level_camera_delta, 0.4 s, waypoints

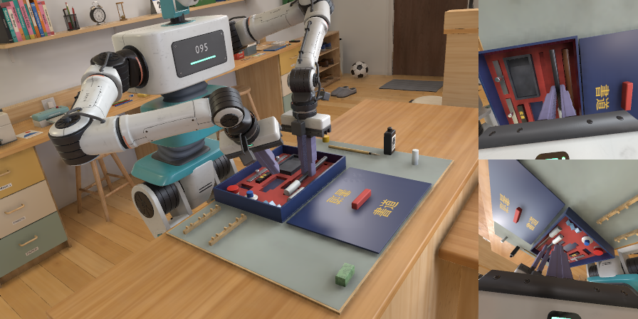R 27 421 872, 31 79 53, -95 24 21, 0. L 127 512 1017, 0 100 0, 76 0 -65, 11. Base. Camera 554, -6 41 91, 99 14 0

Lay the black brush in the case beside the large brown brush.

R500500500 L500509500500500500489 B500500500
